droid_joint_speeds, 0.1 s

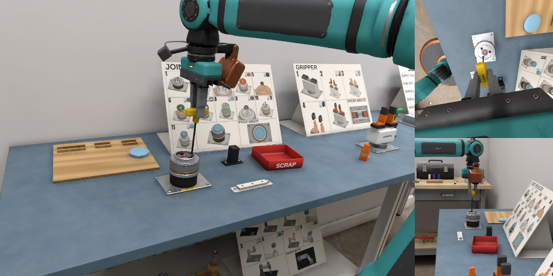R joints -17 -15 105 0 90 107, 477 127 1048, 0 0 -100, 100 -1 0, 17. Camera -116 491 1258, 77 -52 -37, -53 -84 8

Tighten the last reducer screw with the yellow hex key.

[0.00, 0.01, -0.01, 0.00, 0.01, -0.82, 0.93]
